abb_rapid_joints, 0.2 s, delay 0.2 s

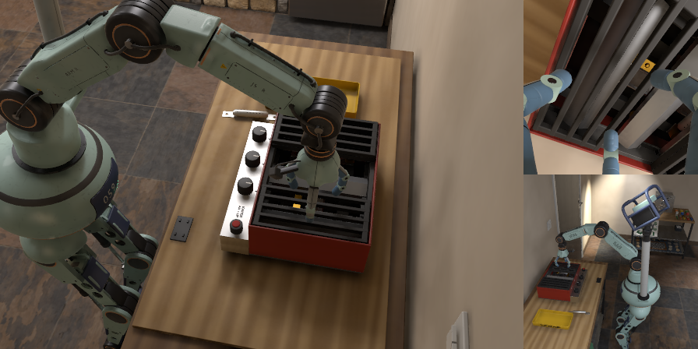R joints 5 40 71 1 64 -95, 604 -48 1017, 0 0 -100, 0 100 0, 88, tips 0 -52 147, 45 26 146, -45 26 146. Torso joints 307. Base. Camera 634 -758 1954, -12 62 -77, 98 19 0
MoveAbsJ [4.6,40.3,70.9,0.7,63.6,-94.8], vmax, fine, tool0;
g_MoveTo 87.8;
Set_thumb [0.0,-52.0,146.7];
Set_index [45.2,26.1,146.2];
Set_middle [-44.5,25.9,146.2];
Set_torso [307.1];
Set_base [0.0,0.0,0.0];

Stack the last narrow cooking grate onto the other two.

MoveAbsJ [4.5,40.6,70.8,0.5,63.3,-94.6], vmax, fine, tool0;
g_MoveTo 87.5;
Set_index [45.5,26.5,146.2];
Set_middle [-44.8,26.1,146.3];
